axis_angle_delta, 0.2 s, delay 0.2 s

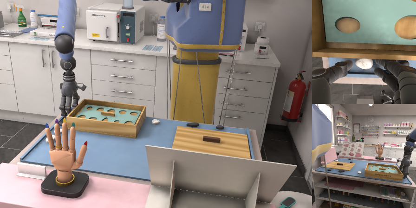R 412 -775 878, 0 0 -100, 96 -29 0, 54, tips 0 -39 177, 15 37 178, -15 37 178. Base. Camera 1942 -504 1629, -90 10 -42, 9 99 5

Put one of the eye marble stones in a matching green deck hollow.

position: 0.0 0.0 -0.7; rotation: -0.07 -1.00 -0.01 0.2; gripper: 5.4; thumb: 0.0 0.0 0.0; index: 0.0 0.0 0.0; middle: 0.0 0.0 0.0
base: 0.0 0.0 0.0
